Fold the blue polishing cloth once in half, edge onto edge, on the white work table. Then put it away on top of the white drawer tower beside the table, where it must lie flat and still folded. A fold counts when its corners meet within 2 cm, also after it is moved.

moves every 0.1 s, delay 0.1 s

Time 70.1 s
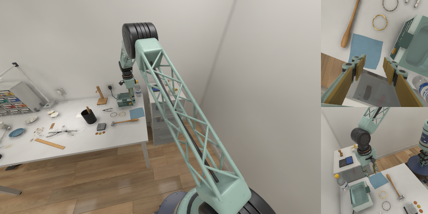C542 R426670463501600498461502592056e475526375

R502513508502505501500
hold
R499500500502500500500
hold
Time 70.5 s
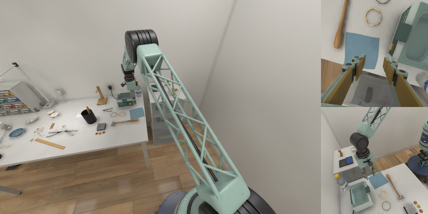C542 R427673465500600499466501594056e475528377

R499500500501500500468
R500504500
R500510501
R499522503
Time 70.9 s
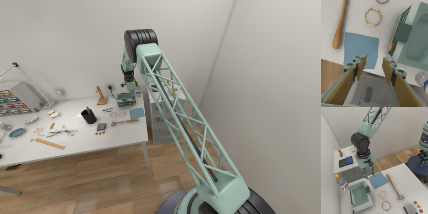C542 R427675465500600500466500594037e475529377

R499532504
R499540504
R500541504501501500500
R500534503
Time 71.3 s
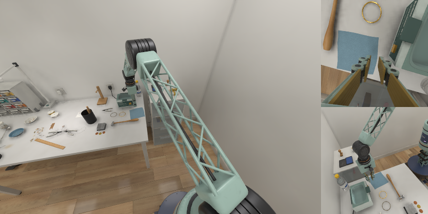C542 R427691467500600500466500594024e473540382

R499524501
R500511500
R500504500
hold
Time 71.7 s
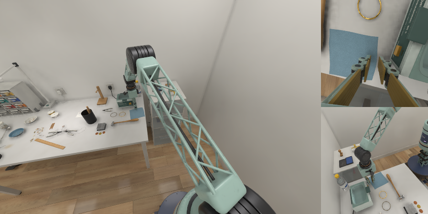C542 R426697468500600500467500594024e472544383

hold
hold
R500501500
R500504500
R500506500
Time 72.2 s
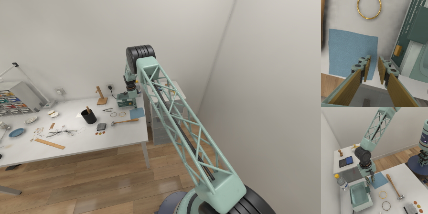C542 R426698468500600501467499594024e472544383

R500506500
R500505500
R500506500
R500500500
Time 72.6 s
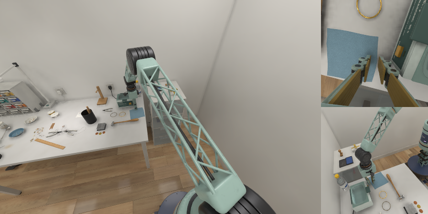C542 R426700468500600501467500594024e472545384

R500500500
hold
hold
hold
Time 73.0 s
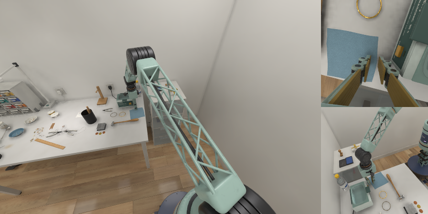C542 R426700467500600501467499594024e472545383

hold
R500501500
R500502500500500500495
R499503501
R499503502500500500489
R499504502
R500503502500500500493
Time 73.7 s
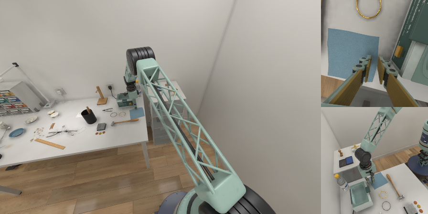C542 R426700468500600500466500594013e472546384

R500503501500500500494
hold
R500502500501500500495
hold
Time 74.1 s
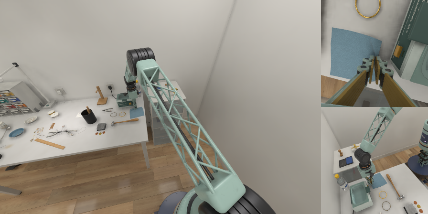C542 R426700468500600500466500594002e472546384

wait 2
R500501500
R500500500
R500499500
hold
R500499500
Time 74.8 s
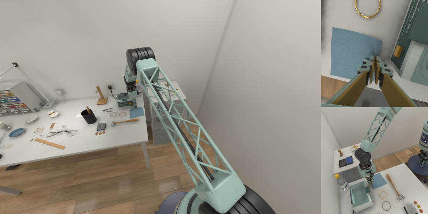C542 R426700468500600501466499594002e472546384

hold
hold
R500493499
R500484498499500500500
R500471495
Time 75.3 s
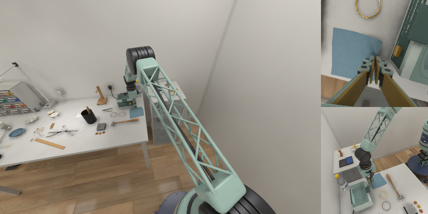C542 R426697468500600501466499594002e472543383

R500465491
R499460485499502500500
R497460480499503499500
R495463475498503499500
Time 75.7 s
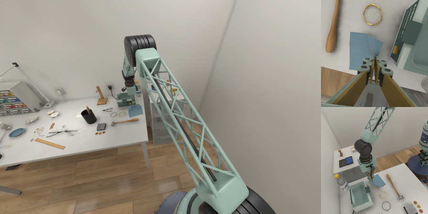C542 R426681462499600501469499595002e473529376

R493466471498504499500
R491473466498504499500
R488478462498504499500
R490485459499504499500
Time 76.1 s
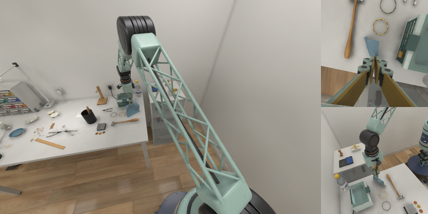C542 R422668448500600501474499597002e472514366

R494489457498504500500
R499495455498503500500
R503499455498502500500
R505502454498502500500
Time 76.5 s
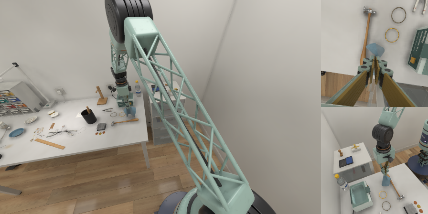C542 R421666429500600501478499598002e471502356

R506503455498502499500
R506504456498502499500
R506505456
R507508459
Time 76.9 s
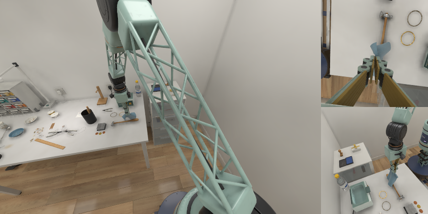C542 R423667410500600501481499598002e471494347

R506512463498501500500
R506517466
R506519467
R506520470
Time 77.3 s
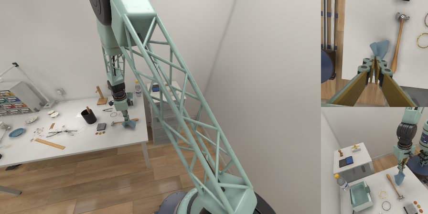C542 R426674394500600500482500598002e468492343

R505520474
R505521476
R504521478
R503517482
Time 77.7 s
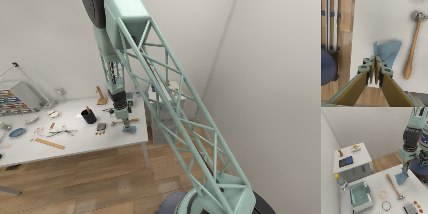C542 R428683384500600500482500598002e464494342

R503512486
R502506493
R500502498
hold
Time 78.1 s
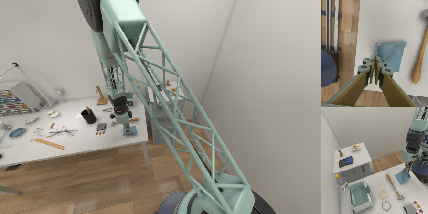C542 R429686380500600500482500598002e463495342

R500500500
hold
R499496502
R498491505
R496484509
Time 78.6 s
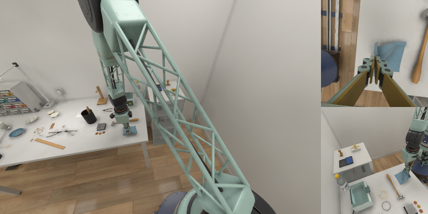C542 R428685381500600500482500598002e464494342

R495479513
R494475516501500499500
R495475517
R496477518
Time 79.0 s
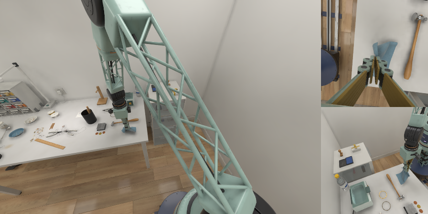C542 R426676386500600500481500598002e467490339

R498479519
R499485516
R500491510
R500496505
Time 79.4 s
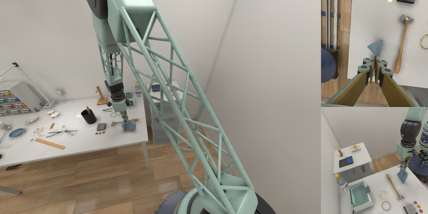C542 R425668393501600500482500598002e470488340

hold
hold
hold
hold
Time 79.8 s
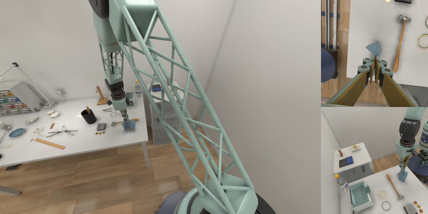C542 R425667394501600500482500598002e470488339

hold
hold
hold
hold
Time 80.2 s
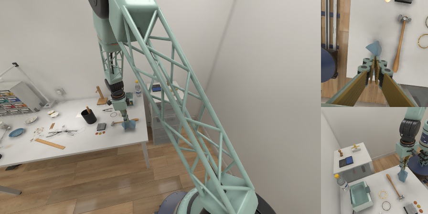C542 R425667394501600500482500598002e470488339

hold
hold
hold
hold
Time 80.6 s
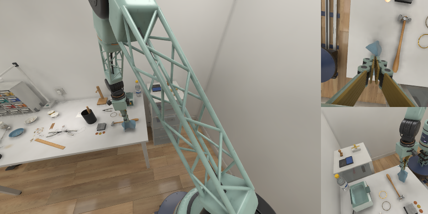C542 R425667394501600500482500598002e470488339

hold
hold
R497496501
R494491504
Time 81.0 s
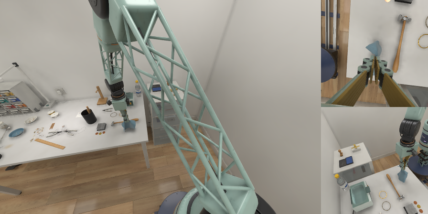C542 R425667394500600500482500598002e470488339

R489487508499500501500
R484487512
R480492515
R479497516
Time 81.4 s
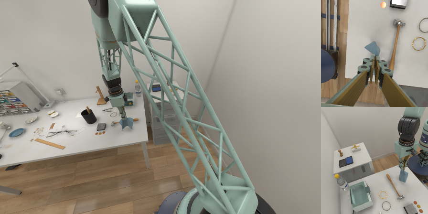C542 R419661399500600499481501598002e469489340

R483501514
R488500509
R494500505
hold
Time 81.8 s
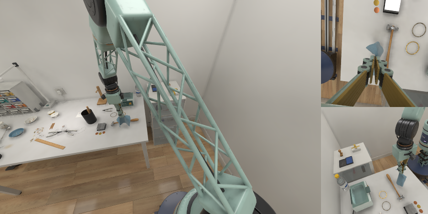C542 R413662403500600499481501598002e466492341

hold
hold
hold
hold
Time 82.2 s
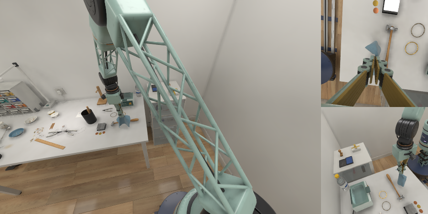C542 R413662403500600500482500598002e467492341

hold
hold
hold
hold
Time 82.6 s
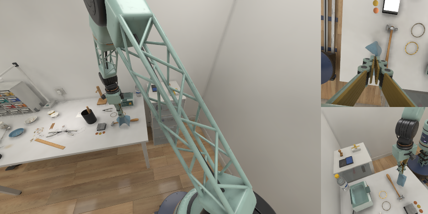C542 R413662403500600500481500598002e467492341

hold
hold
hold
hold
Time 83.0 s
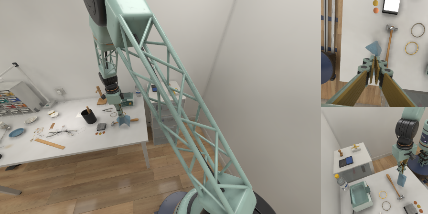C542 R413662403500600500481500598002e467492341

hold
hold
hold
hold
hold
